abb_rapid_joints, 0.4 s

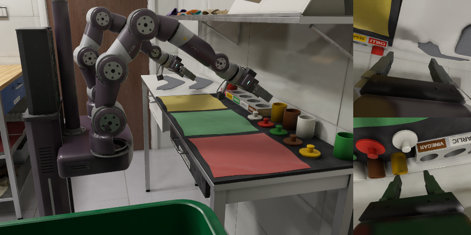R joints 1 7 19 98 2 1 -2, 610 -199 941, 83 -2 -56, 2 100 0, 59. L joints 13 -18 29 117 -13 -3 12, 483 281 934, 80 17 -58, -21 98 0, 94. Torso joints 479. Base. Camera 1 -1149 1208, 27 91 -31, 96 -29 0
T_ROB_R: MoveAbsJ [1.1,7.0,18.9,97.5,2.0,0.9,-1.7], vmax, fine, tool0;
T_ROB_R: g_MoveTo 59.1;
T_ROB_L: MoveAbsJ [12.7,-17.9,28.8,117.0,-12.5,-2.7,12.3], vmax, fine, tool0;
T_ROB_L: g_MoveTo 94.0;
Set_torso [478.9];
Set_base [0.0,0.0,0.0];

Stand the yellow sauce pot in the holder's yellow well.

T_ROB_R: MoveAbsJ [4.8,6.4,21.5,96.0,3.4,0.6,-3.3], vmax, fine, tool0;
